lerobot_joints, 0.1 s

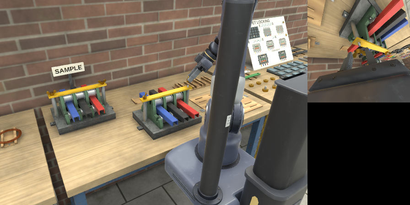R joints 42 19 102 39 72 -111, 401 -127 190, 31 52 -80, -80 60 7, 39. Torso joints 484. Base. Camera -390 533 633, 75 -44 -50, -50 -86 0
{"j1.pos": 41.9, "j2.pos": 19.3, "j3.pos": 101.9, "j4.pos": 38.9, "j5.pos": 71.6, "j6.pos": -110.5, "grip.pos": 35, "t1.pos": 484.2, "forward.pos": 0.0, "left.pos": 0.0, "turn_left.pos": 0.0}

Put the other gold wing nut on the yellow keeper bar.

{"j1.pos": 46.4, "j2.pos": 19.9, "j3.pos": 106.3, "j4.pos": 46.3, "j5.pos": 71.7, "j6.pos": -122.4, "grip.pos": 27, "t1.pos": 484.2, "forward.pos": -0.1, "left.pos": -0.2, "turn_left.pos": 0.0}
